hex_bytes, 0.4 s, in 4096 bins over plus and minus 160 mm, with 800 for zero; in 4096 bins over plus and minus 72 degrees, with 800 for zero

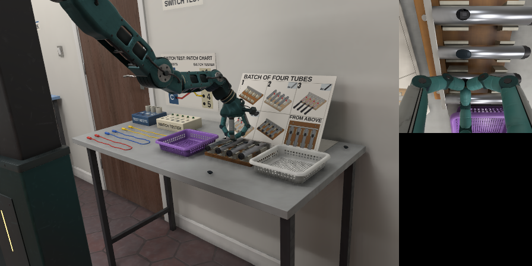R 102 402 1207, 0 100 0, -96 0 -28, 6, tips 0 -11 136, 10 6 137, -10 6 137. Base. Camera 458, -2 29 96, 100 8 0

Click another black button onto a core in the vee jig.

800800800800800800FF48008297F97CE7E97F182D7DE7F1800800800
